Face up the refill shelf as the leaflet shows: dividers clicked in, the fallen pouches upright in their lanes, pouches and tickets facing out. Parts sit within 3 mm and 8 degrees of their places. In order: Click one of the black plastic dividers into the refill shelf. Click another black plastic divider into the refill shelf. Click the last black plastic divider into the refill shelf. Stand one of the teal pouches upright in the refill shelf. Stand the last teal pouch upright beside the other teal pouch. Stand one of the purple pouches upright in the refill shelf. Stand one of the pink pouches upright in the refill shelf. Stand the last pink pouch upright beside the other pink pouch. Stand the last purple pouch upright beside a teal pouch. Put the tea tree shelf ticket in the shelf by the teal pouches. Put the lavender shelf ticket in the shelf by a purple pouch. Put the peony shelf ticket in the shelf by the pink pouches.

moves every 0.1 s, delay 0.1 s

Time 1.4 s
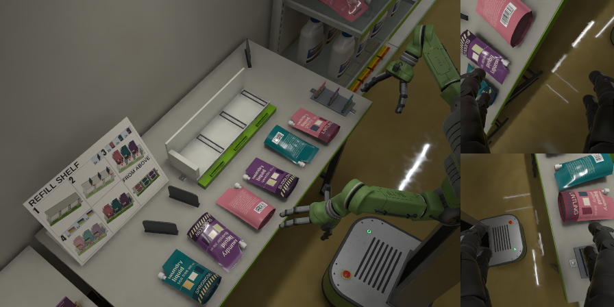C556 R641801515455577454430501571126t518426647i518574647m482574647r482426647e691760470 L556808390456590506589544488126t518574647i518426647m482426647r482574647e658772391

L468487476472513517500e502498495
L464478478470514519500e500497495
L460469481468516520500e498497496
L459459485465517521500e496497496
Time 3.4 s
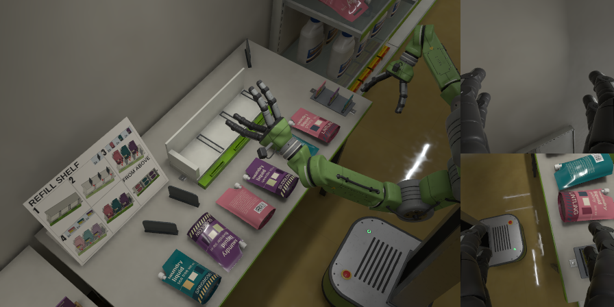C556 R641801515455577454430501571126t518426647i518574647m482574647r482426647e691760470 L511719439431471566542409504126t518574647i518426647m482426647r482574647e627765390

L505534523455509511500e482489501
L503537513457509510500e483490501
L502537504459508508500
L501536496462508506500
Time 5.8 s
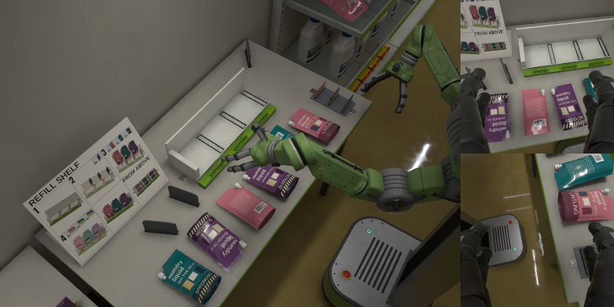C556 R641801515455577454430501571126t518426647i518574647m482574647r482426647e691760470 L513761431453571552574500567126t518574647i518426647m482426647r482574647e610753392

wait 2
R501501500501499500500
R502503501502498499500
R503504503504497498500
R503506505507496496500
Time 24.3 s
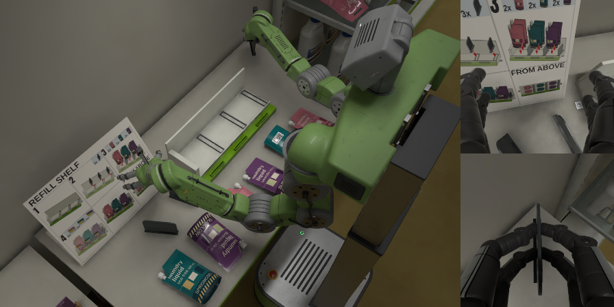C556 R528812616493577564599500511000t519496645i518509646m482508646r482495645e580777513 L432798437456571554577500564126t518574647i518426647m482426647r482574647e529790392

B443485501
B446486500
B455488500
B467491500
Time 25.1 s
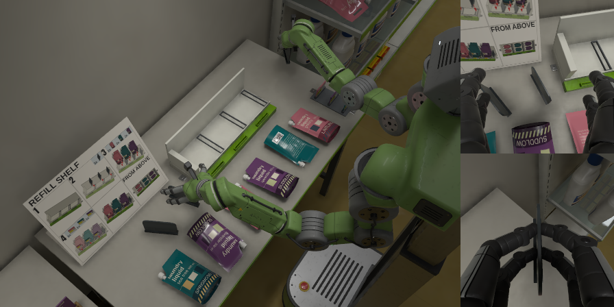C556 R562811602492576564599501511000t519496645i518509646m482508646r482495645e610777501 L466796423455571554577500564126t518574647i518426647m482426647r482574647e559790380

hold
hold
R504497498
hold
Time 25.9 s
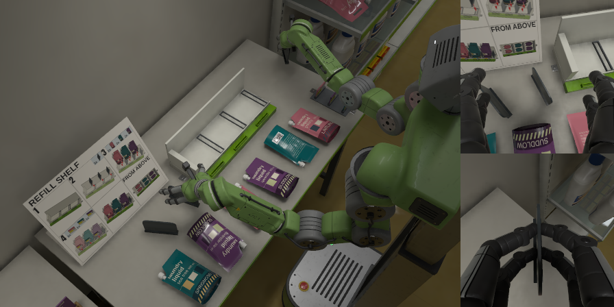C556 R561812603492576564599500511000t519496645i518509646m482508646r482495645e610777501 L465797424455571554577500564126t518574647i518426647m482426647r482574647e559790380

R506499468500492500500i500455464r500539469
R507499452500487499500
R505499442500483499500
R496501437500480499500
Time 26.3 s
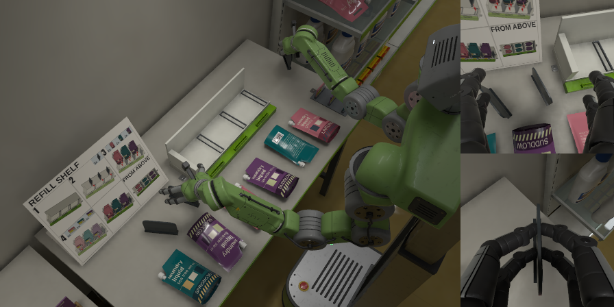C556 R561812594488576564598500519000t519496645i518509646m482508646r482495645e616783492 L464797424455571554577500564126t518574647i518426647m482426647r482574647e559790380

R486502437500478499500
R472502442500476498500
R462502449500475498500
R451501460500476499500
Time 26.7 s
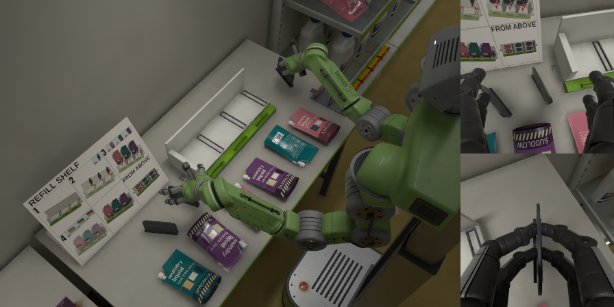C556 R555812565469576557586498551000t519496645i518509646m482508645r482495645e625790476 L464797424455571554577500564126t518574647i518426647m482426647r482574647e559790380

R445502470499478499500
R448506480499481499500
R458511487500486500500
R475516493500491500500
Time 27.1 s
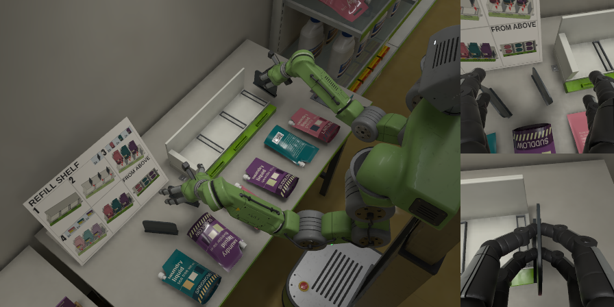C556 R534814552455577545567496574000t519496645i518509646m482508645r482495645e619789477 L464797424455571554577500564126t518574647i518426647m482426647r482574647e559790380

R490517497
R499511498
hold
hold
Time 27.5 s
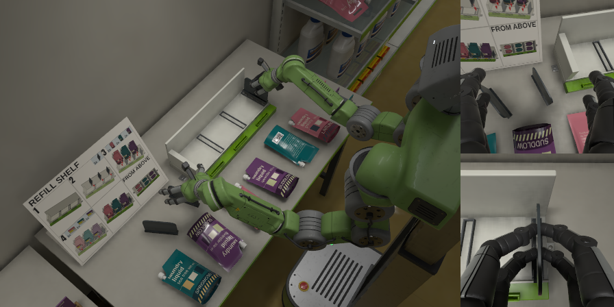C556 R527820550452577541561496579000t519496645i518509646m482508645r482495645e616789477 L464797424455571554577500564126t518574647i518426647m482426647r482574647e559790380

hold
R499506501500500501500
R498511503
R499513502
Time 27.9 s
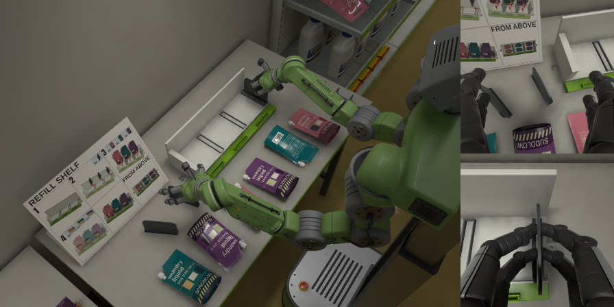C556 R526821550451577541561496579000t519496645i518509646m482508645r482495645e616790477 L464797424455571554577500564126t518574647i518426647m482426647r482574647e559790380

R500510501i500455463r500539470
R501510499
R502514499499499500500
R501518499
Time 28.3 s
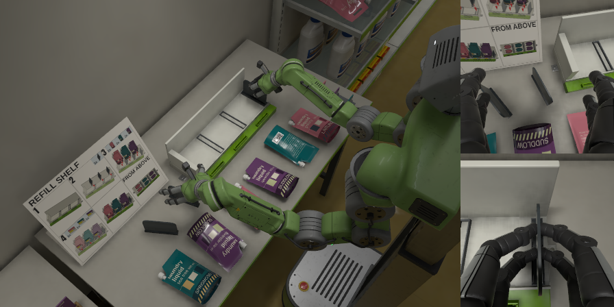C556 R526824551450576541561497579000t519496645i518509646m482508645r482495645e616790478 L465797423455571554577500564126t518574647i518426647m482426647r482574647e559790380

R501521500
R502521499i500456466r500540468
hold
hold
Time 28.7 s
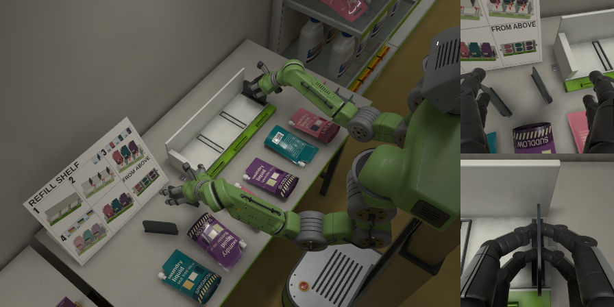C556 R526825551449575541560497580000t519496645i518509646m482508645r482495644e616791478 L465797423455571555577500564126t518574647i518426647m482426647r482574647e559790380

R502514499
R502508499
R502502499
R502497499
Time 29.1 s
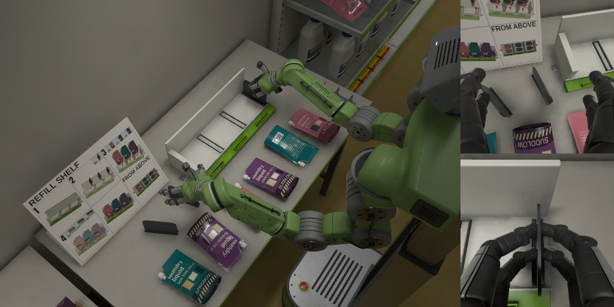C556 R525825551450576541560497580000t519496645i518509646m482508645r482495644e616790478 L465797423455571554577500564126t518574647i518426647m482426647r482574647e559790380

R502496499
hold
hold
R502499499t500517490i500475486m500475486r500523486
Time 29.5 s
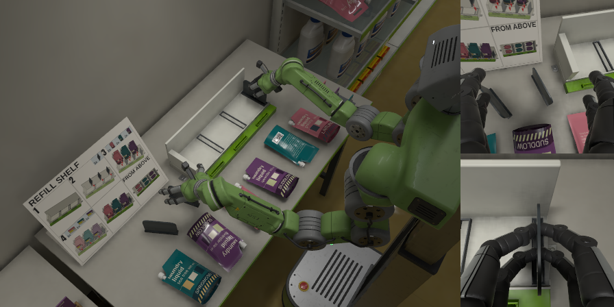C556 R526825551451577540560497580000t519496645i518509646m482508645r482495645e616790478 L464797424455571554577500564126t518574647i518426647m482426647r482574647e559790380

R502500499t500501500i500499500m500499500r500501500
Rt500499500i500501500m500501500r500499500
Rt500499500i500501500m500501500r500499500
Rt500499499i500501499m500501499r500499499
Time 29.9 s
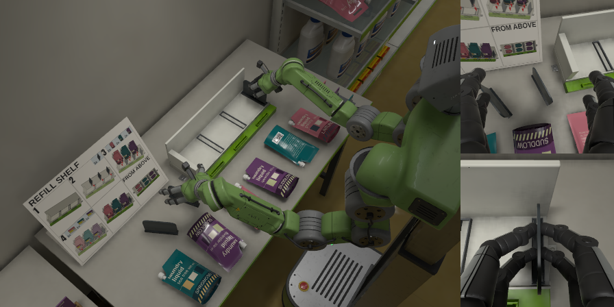C556 R526824551450577540560497580001t519494646i518511647m482510646r482493646e616790478 L464797424455571554577500564126t518574647i518426647m482426647r482574647e559790380

R501499499t500498499i500502499m500502499r500499499
R503490498t500489500i500508500m500509500r500491500
R504479497t500483500i500514500m500515500r500484501
R505472497t500481501i500518501m500518501r500480502
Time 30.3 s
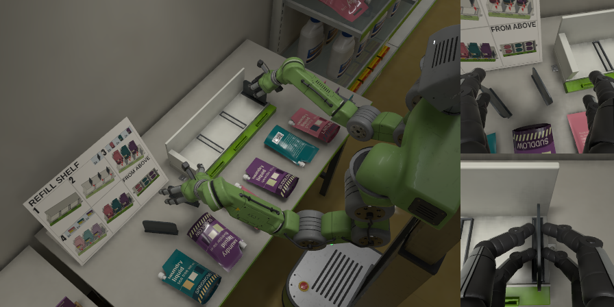C556 R526823551450577540560497580008t519490646i518514646m482513645r482490645e616790478 L464797424455571554577500564126t518574647i518426647m482426647r482574647e559790380

R505471496t500486501m500514501r500484502e498495502
R506467496m500508501r500491501e498494502
R506466496i500503500r500496500e497492502
R506471496m500501500
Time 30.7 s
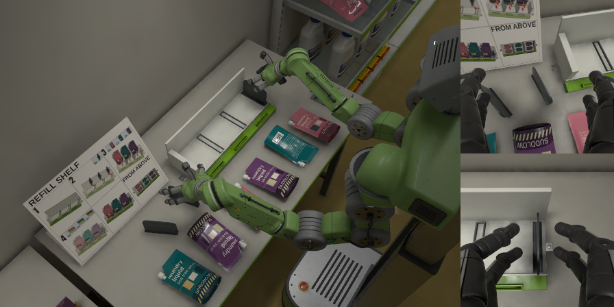C556 R528809549450577540560497580045t519470647i518531647m482531647r482470647e616788478 L464797424455571554577500564126t518574647i518426647m482426647r482574647e559790380

R505478497
R503488498
hold
hold
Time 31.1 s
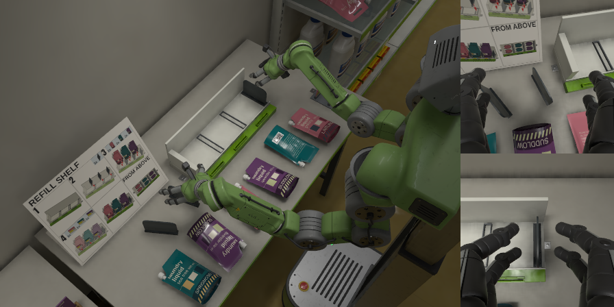C556 R530802548450577540560497580046t519470647i518531647m482531647r482470647e616785478 L464797424455571554577500564126t518574647i518426647m482426647r482574647e559790380

L501507505499493499500t500497500i500503500m500503500r500497500
L501514512498485498500t500492500i500509500m500508500r500492500
R501499500 L501522518498478497500t500488500i500512500m500512500r500488500
L500526521497473497500t500489500i500511500m500511500r500489500
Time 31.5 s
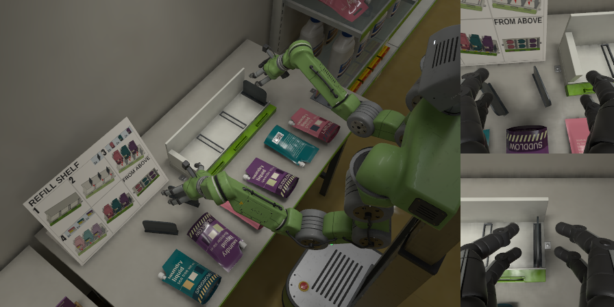C556 R530802548450577540560497580046t519470647i518531647m482531647r482470647e616785478 L464801427450573546567500574120t518568647i518432647m482432647r482568647e561791381

L500530521497474497500t500492500i500511500m500511500r500489500
L501530517498479498500t500494500i500511500m500511500r500489500
L501528509499488499500t500495500i500511500m500511500r500489500
L501523502t500495500i500511500m500511500r500489500
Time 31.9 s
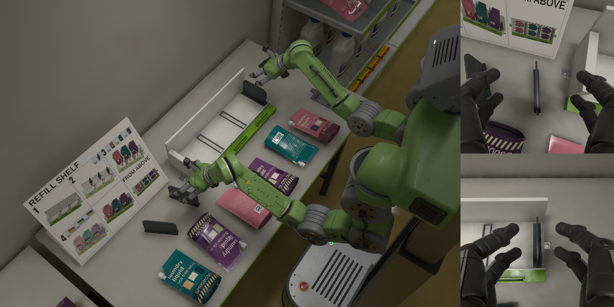C556 R530802548450577540560497580046t519470647i518531647m482531647r482470647e615785478 L464813433442577527541500591097t518558647i518444647m482444647r482556647e565794386

L501513499t500493500i500511500m500511500r500489500
Lt500492500i500511500m500511500r500489500
Lt500491500i500512500m500511500r500488500
Lt500491500i500512500m500512500r500488500
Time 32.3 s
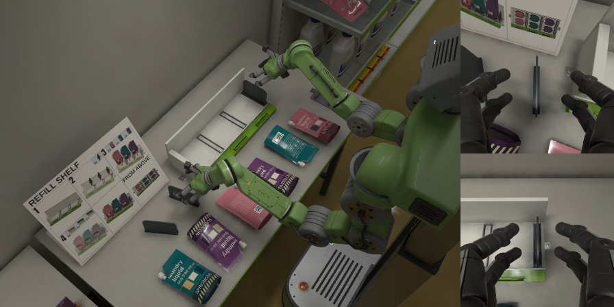C556 R530802548450577540560497580046t519470647i518531647m482531647r482470647e616785478 L464819434441577524538500592073t518549647i518459647m482459647r482541647e566795385

Lt500491500i500505500m500505500r500495500
Lt500492500i500505500m500505500r500495500
Lt500490500
L500504500500499500500t500491499i500516497m500516497r500484497
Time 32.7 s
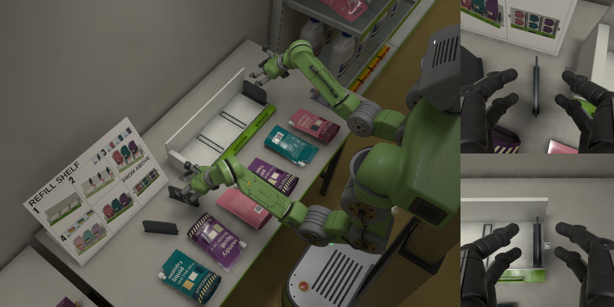C556 R530802548450577540560497580046t519470647i518531647m482531647r482470647e616785478 L464819434441577524538500592054t518538647i518467647m482467647r482533647e566795385

L498512500t500497500i500505500m500505500r500495500
L496518501t500495500i500505500m500505500r500495500
L496518501t500495500i500502501m500502501r500498501
L496516502
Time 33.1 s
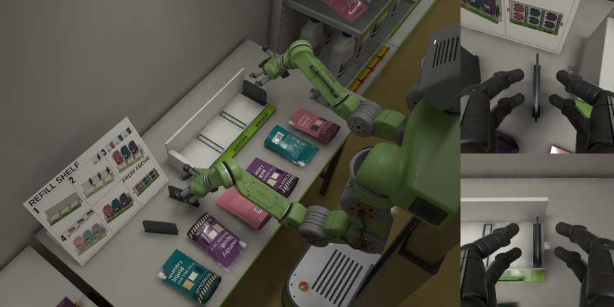C556 R530802548450577540560497580046t519470647i518531647m482531647r482470647e616785478 L462825435441577524537500593039t518530647i518475646m482475646r482525646e566796386

L496516501t500495500i500502500
L496515501t500495500
L496515501t500491498i500513496m500513496r500487496
L497510501501499501500t500481493i500527488m500528488r500473488
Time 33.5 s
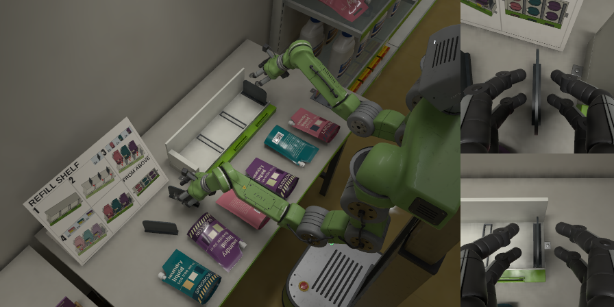C556 R530802548450577540560497580046t519470647i518531647m482531647r482470647e616785478 L460832435441577524537500593029t518523647i518478647m482478647r482522647e565797386

Lt500500501i500498500m500498500r500502500
Li500489504m500489504r500511504
Lt500511504i500481507m500483506r500516506
Lt500504500i500492502m500492502r500507502
